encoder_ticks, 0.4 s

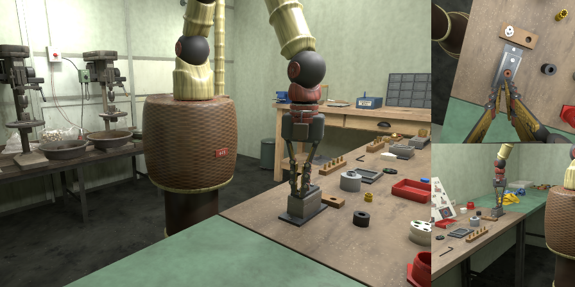R joints 10 27 38 84 0 30 54, 597 -99 906, 0 0 -100, 90 43 0, 9. Torso joints 338. Base. Camera 963 -682 1174, -74 63 -23, 65 76 -1
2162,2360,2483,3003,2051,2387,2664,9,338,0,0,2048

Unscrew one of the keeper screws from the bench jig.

2161,2361,2482,3002,2046,2388,2646,24,338,0,0,2048
